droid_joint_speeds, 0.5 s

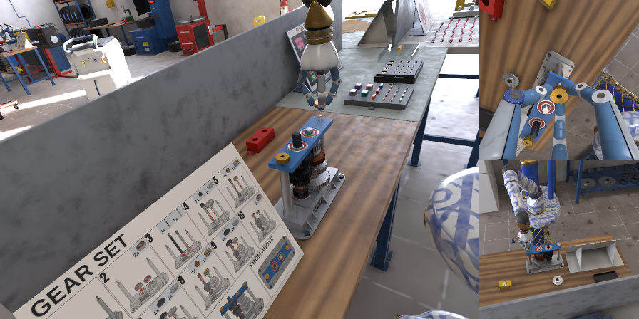R joints 55 34 54 99 -31 63 -168, 505 -125 243, 0 0 -100, -100 6 0, 24, tips 0 -20 146, 18 11 146, -16 11 146. Torso joints 582. Base. Camera 231 540 555, 55 -63 -54, -81 -56 -17

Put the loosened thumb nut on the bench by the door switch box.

[-0.29, 0.17, -0.41, -0.70, 0.14, 0.32, 1.05, 0.94, 0.000, 0.008, -0.004, -0.010, -0.006, -0.007, 0.009, -0.007, -0.007, 0.000, 0.000, 0.000, 0.000]
